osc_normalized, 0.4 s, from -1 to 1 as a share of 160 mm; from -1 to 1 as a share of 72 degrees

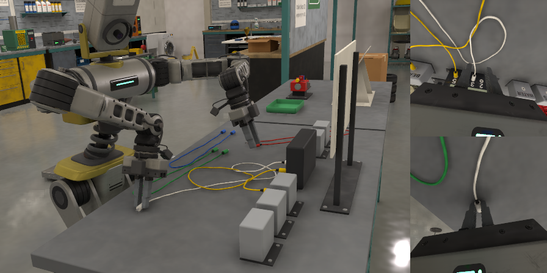R 334 -192 16, 7 -33 -94, 97 22 0, 12. L 462 188 96, 34 6 -94, -19 98 0, 31. Base. Camera 1070 -899 491, -57 77 -29, 81 58 -4

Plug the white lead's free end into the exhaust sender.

[0.004, 0.005, 0.087, -0.001, 0.001, 0.034, 1.00, 0.000, 0.000, 0.000, 0.000, 0.000, 0.000, 0.43, 0.000, 0.000, 0.000]
